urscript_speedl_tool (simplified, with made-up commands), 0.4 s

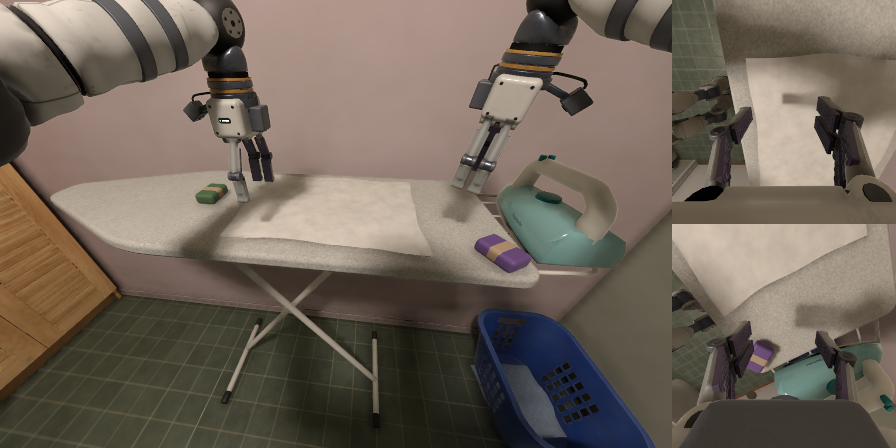R 244 155 379, -5 99 10, 57 -6 82, 80. L -159 185 398, 0 100 0, 11 0 99, 80. Camera 1154, 0 58 82, 100 0 0

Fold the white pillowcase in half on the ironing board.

right: speedl(in_tool([0.116, -0.080, 0.119, 0.12, -0.12, -0.66]), a=5)
right: rq_move(84)
left: speedl(in_tool([0.013, 0.017, 0.038, 0.00, 0.00, 0.02]), a=5)
left: rq_move(85)
